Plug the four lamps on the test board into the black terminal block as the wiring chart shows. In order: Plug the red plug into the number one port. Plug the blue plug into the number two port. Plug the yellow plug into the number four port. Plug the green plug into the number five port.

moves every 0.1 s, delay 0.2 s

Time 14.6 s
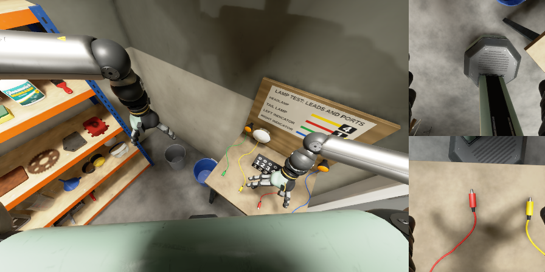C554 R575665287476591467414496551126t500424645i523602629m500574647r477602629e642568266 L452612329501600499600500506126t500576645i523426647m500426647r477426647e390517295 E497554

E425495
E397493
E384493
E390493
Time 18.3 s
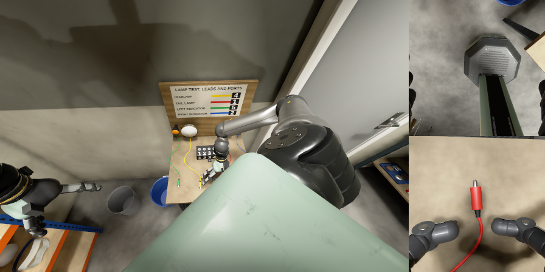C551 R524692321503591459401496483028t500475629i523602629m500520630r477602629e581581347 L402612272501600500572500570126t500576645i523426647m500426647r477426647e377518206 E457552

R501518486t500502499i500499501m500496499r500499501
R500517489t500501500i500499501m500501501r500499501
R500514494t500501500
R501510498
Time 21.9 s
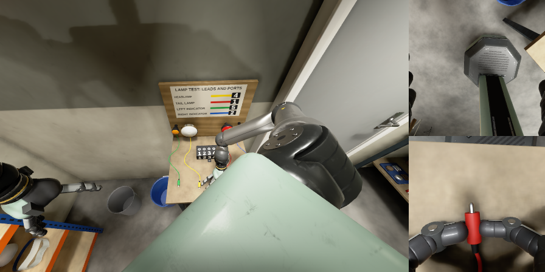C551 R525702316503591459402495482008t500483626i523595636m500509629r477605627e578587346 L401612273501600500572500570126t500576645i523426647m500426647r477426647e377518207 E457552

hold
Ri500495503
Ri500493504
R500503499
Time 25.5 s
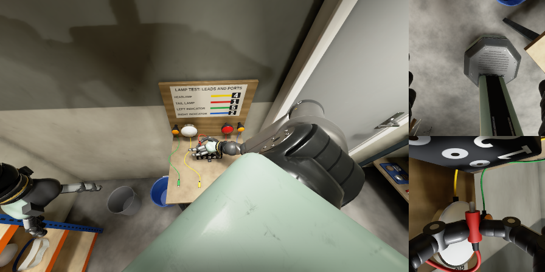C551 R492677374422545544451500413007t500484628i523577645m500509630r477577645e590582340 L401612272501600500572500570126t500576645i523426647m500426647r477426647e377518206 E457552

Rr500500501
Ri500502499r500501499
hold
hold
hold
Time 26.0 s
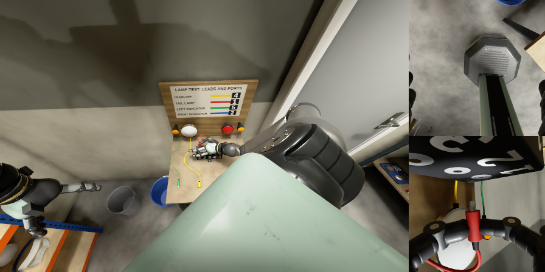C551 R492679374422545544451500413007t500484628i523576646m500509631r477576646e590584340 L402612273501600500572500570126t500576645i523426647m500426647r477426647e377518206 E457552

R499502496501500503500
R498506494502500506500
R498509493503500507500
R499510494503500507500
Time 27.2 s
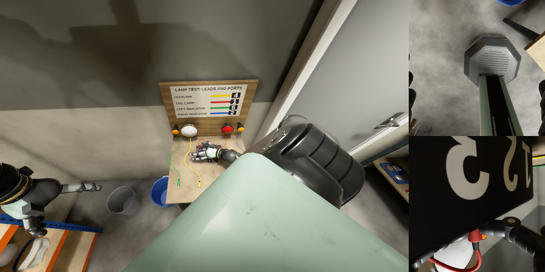C551 R491684372417533546451498413007t500484628i523577645m500509631r477576645e586594336 L401612273501600500572500570126t500576645i523426647m500426647r477426647e377518207 E457552

R500501498t500516490m500475481
R501503498t500518489m500473479
R501505497
R502507497
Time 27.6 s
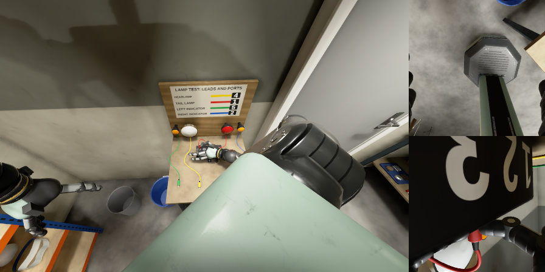C551 R491685372417533546451498413007t500484628i523578645m500509631r477578645e586595336 L401613273501600500572500570126t500576645i523426647m500426647r477426647e377518207 E457552

R502509497m500472478
R503511496
R503511496
hold
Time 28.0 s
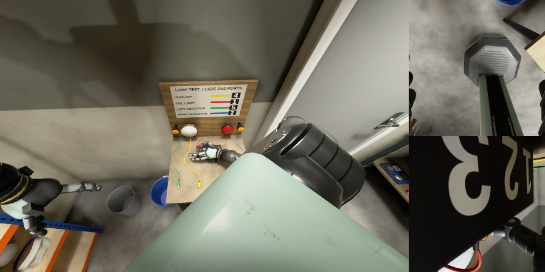C551 R491686372417532546451498413007t500485629i523578645m500509631r477578645e585596336 L401613273501600500572499570126t500576645i523426647m500426647r477426647e377518207 E457552

R503508496
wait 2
R502505497
R502502497
R501499498500500500500
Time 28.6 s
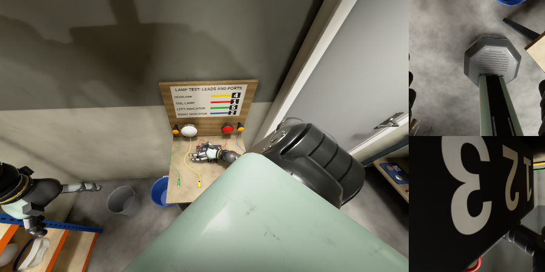C551 R491687372417532546451498413006t500484629i523578645m500509631r477578645e585597336 L401613273501600500572499570126t500576645i523426647m500426647r477426647e377518207 E457552

R500496499
hold
hold
hold
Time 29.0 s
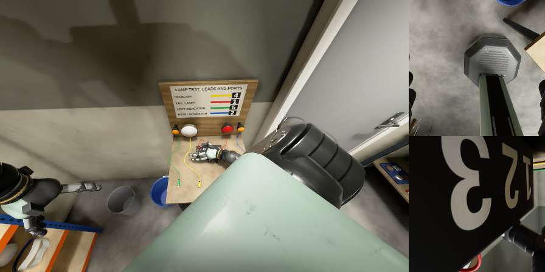C551 R491686371417533546451498413006t500484629i523578645m500509631r477578645e585596335 L402612272501600500572500570126t500576645i523426647m500426647r477426647e377518206 E457552

Rt500518488
Rt500513492i500506497m500480485r500507497
Rt500502497i500514492m500497495r500514492
Rt500494500i500523485m500510499r500520487
Rt500493500m500512499r500516489
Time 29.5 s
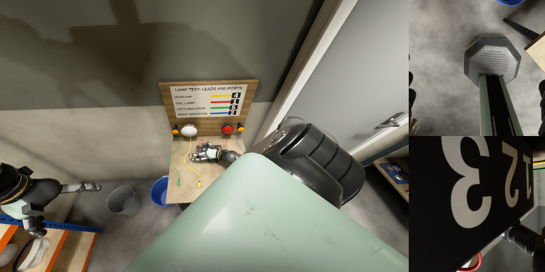C551 R491686372417533546451498413007t500484629i523581644m500509631r477581644e585596335 L402612272501600500572500570126t500576645i523426647m500426647r477426647e377518206 E457552

Rt500493501i500512491m500512500
Rm500506501r500506496
Rt500498500m500502500r500504497
Rm500499500r500503498
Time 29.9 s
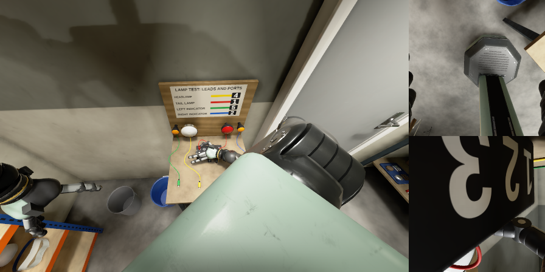C551 R491686372417532546451498413024t500478629i523602630m500521630r477599632e585596336 L402612273501600500572500570126t500576645i523426647m500426647r477426647e377518207 E457552

R502499498t500501500
R505498496
R510494493
R514490490
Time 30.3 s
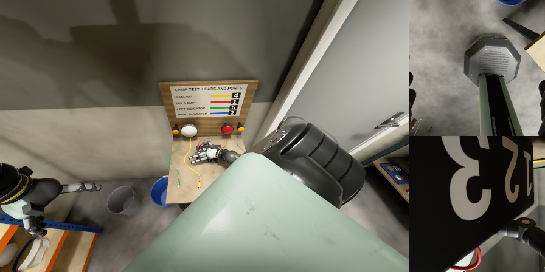C551 R491686372417533546451498413025t500477629i523602630m500521630r477602630e586595335 L402613273501600500572500570126t500576645i523426647m500426647r477426647e377518206 E457552

R518487487497501498500
R521485486494503496500
R522486485491505494500
R522489483488506492500
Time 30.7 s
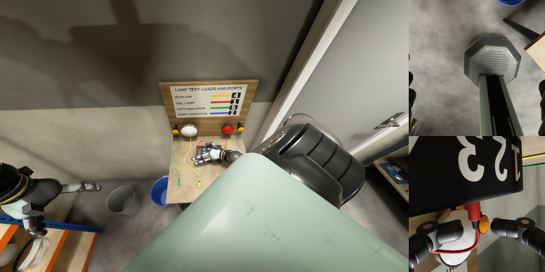C551 R498681368419536546450497414024t500478629i523602630m500520630r477603629e592587336 L402612273501600500572500570126t500576645i523426647m500426647r477426647e377518206 E457552

R522491483486506491500
R522491483485506491500
R522491484485506491500
R522491484486506490500
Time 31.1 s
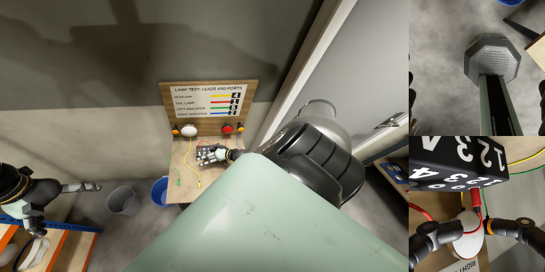C551 R508677361429554544441488420024t500478629i523602630m500520630r477603629e599572338 L401612273501600500572500570126t500576645i523426647m500426647r477426647e377518207 E457552

R522491484486507490500
R522491484485507491500
R522491484485506491500
R522493484485506490500
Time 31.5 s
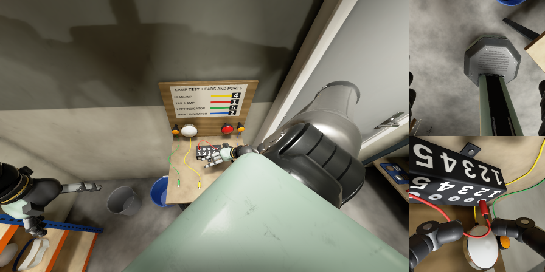C551 R518674354442573537431481430024t500478629i523602630m500520630r477603629e603557337 L401612273501600500572500570126t500576645i523426647m500426647r477426647e377518207 E457552

R522498484485507490500
R521502485485507490500
R521506485485506491500
R522510484486506491500
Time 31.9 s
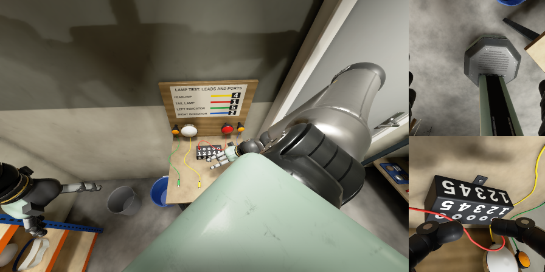C551 R529673347458587523421477443024t500478629i523602630m500520630r477603629e604547336 L401612273501600500572500570126t500576645i523426647m500426647r477426647e377518207 E457552

R522511484486507490500
R522511484485507490500
R521511485485506490500
R521511485485506490500
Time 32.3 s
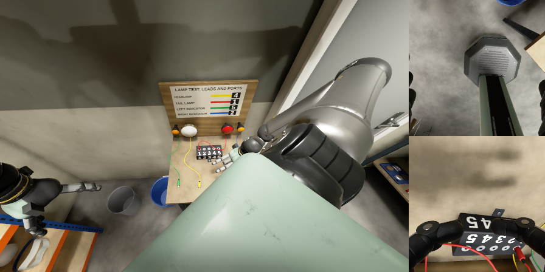C551 R539677340473596507413478456024t500478629i523602630m500520630r477603629e604546336 L401612273501600500572500570126t500576645i523426647m500426647r477426647e377518207 E457552

R522511484485507490500
R522511484485507491500
R522511484485506491500
R522512484486506490500
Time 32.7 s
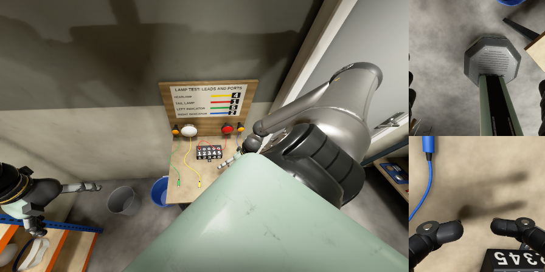C551 R549683333487598487406483469024t500478629i523602630m500520630r477603629e603551338 L401612273501600500572500570126t500576645i523426647m500426647r477426647e377518207 E457552

R521512485486506490500
R519510486487506491500
R514507489490504494500
R509504492494503496500
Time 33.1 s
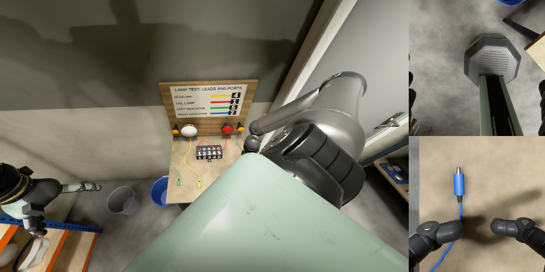C551 R559688327499594466402492481024t500478629i523602630m500520630r477603629e600559339 L401612273501600500572500570126t500576645i523426647m500426647r477426647e377518206 E457552

R505502495
R502500498499500499500
hold
R499499499
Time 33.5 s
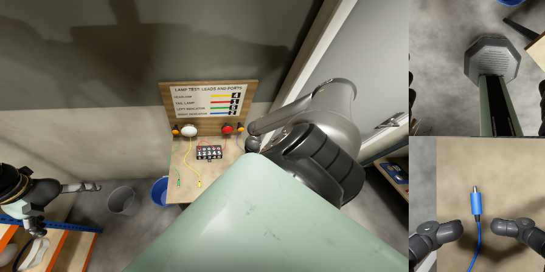C551 R563690324502591459401496485024t500478629i523602630m500520630r477603629e600561340 L401612272501600500572500570126t500576645i523426647m500426647r477426647e377518206 E457552

hold
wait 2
R499500499
hold
hold
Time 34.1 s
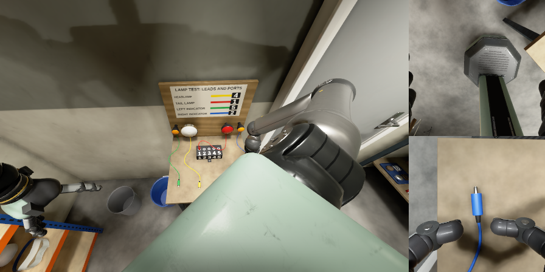C551 R563690325502591459401496485024t500478629i523602630m500520630r477603629e599562340 L401612273501600500572500570126t500576645i523426647m500426647r477426647e377518206 E457552

hold
R501504496
R501510493
R501516490
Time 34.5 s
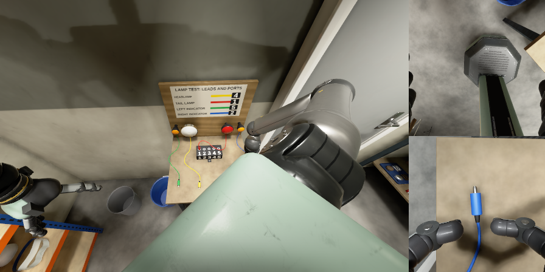C551 R562691324502591459401496485024t500478629i523602630m500520630r477603629e599562340 L401612273501600500572500570126t500576645i523426647m500426647r477426647e377518206 E457552

R501519490
R500517492
R501513495
R500510497e494508503
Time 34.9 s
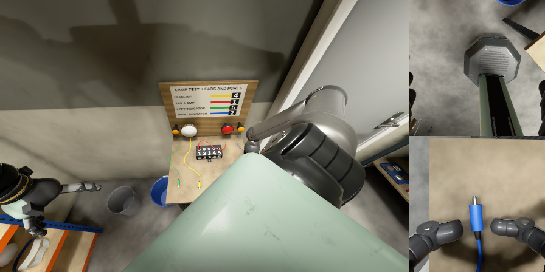C551 R563699321502591459401496485024t500478629i523602630m500520630r477603629e598568340 L401612273501600500572500570126t500576645i523426647m500426647r477426647e377518206 E457552

R500509498
R499506499r500501499
R499506499t500499501r500498502
R499506500
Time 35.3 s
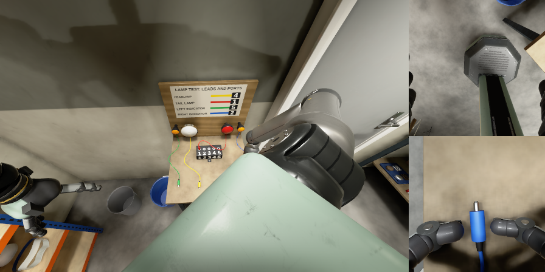C551 R563702320502591459401495485023t500479627i523602630m500520630r477605627e596570341 L401612273501600500572500570126t500576645i523426647m500426647r477426647e377518207 E457552

Rt500498503m500500501
Rr500496503
R499506500t500498504
Rt500499503m500499501
Rt500503503m500496501r500497503
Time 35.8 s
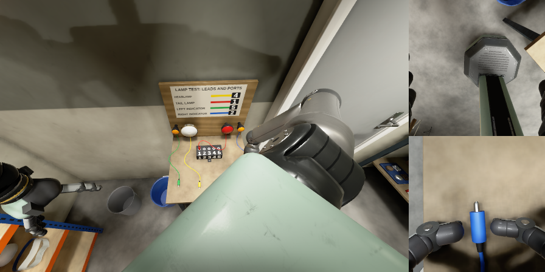C551 R563702321502591459401495485024t500479627i523602630m500520630r477605627e597570341 L401613273501600500572499570126t500576645i523426647m500426647r477426647e377518207 E457552

Rt500503502
Rm500496501r500497503
Rm500496501
Rt500502502m500496501
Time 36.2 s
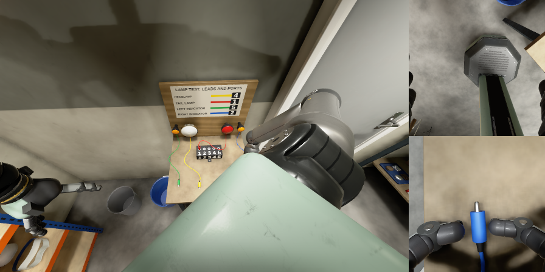C551 R563702321503591459401496485019t500480627i523602630m500517630r477606626e597570341 L401613273501600500572499570126t500576645i523426647m500426647r477426647e377518207 E457552

R498506500500500500500m500496501
Rt500503502m500496501
Rm500496501
Rt500503502m500496501
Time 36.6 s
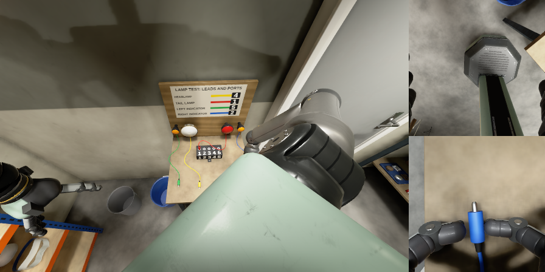C551 R563702321503591459401496485014t500481627i523602630m500513630r477606626e597570341 L401612273501600500572499570126t500576645i523426647m500426647r477426647e377518207 E457552

Rt500503502m500499501
Rt500501500m500496498
Rt500508497i500498502m500486492r500495505
Rt500513493i500495504m500478484r500494505
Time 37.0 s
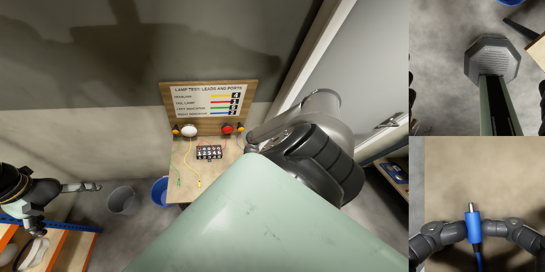C551 R563702321503591459401496485011t500483627i523602630m500511630r477606626e597570341 L401612273501600500572499570126t500576645i523426647m500426647r477426647e377518207 E457552

Rt500515493i500492507m500477483
Rt500516493m500476483
Ri500494505r500493506
Ri500493505r500492507
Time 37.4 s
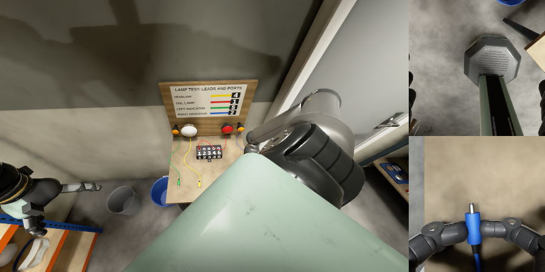C551 R563702321502591459401495485008t500483626i523596635m500509629r477606626e596570341 L401612273501600500572500570126t500576645i523426647m500426647r477426647e377518207 E457552

Ri500495503
hold
R498505499
R498503499
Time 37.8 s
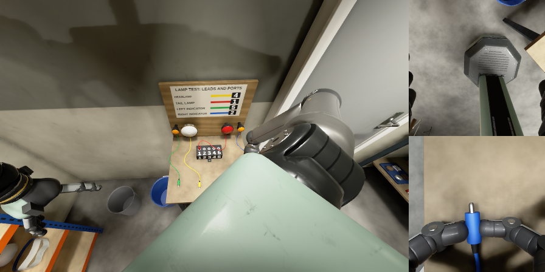C551 R563702321502591459401495485008t500483626i523587641m500509629r477605626e597570341 L401612273501600500572499570126t500576645i523426647m500426647r477426647e377518207 E457552

R498500499
R498493500
R497485501501499500500
R493478504505497502500t500515490m500475480r500494505
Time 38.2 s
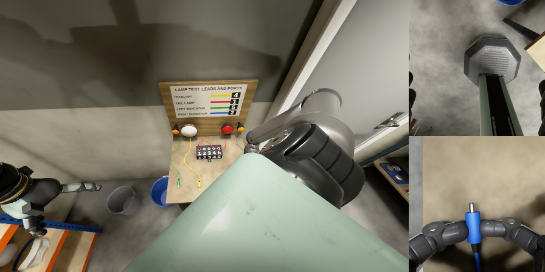C551 R563701320502591459401495485007t500484627i523584643m500509630r477603628e597569340 L401612273501600500572500570126t500576645i523426647m500426647r477426647e377518207 E457552

R488473507508496504500t500512493i500504498m500479485r500494505
R481471511511495507500t500509495i500502498m500484489r500494505
R477471514513493509500t500506497i500502498m500488492r500493504
R477472515514492509500i500501499r500493504
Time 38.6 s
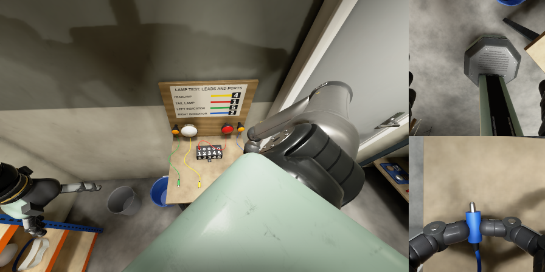C551 R558692323499595467402492479007t500484628i523585642m500509630r477595635e601559339 L401612272501600500572500570126t500576645i523426647m500426647r477426647e377518206 E457552

R476472516514492509500i500496502r500493504
R475474517514493509500r500493504
R473475518515493510500
R469479520515492510500i500497501r500494503
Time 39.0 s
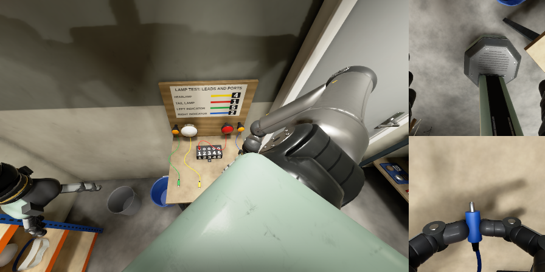C551 R548680331488598487407484466007t500484628i523584642m500509630r477587640e604548337 L401612273501600500572500570126t500576645i523426647m500426647r477426647e377518207 E457552

R466482523514492509500t500508496m500487492r500495503
R463484525514493509500t500507496i500498501m500488492r500495502
R462485526515493510500i500497501r500497502
R463486526515493510500r500498501
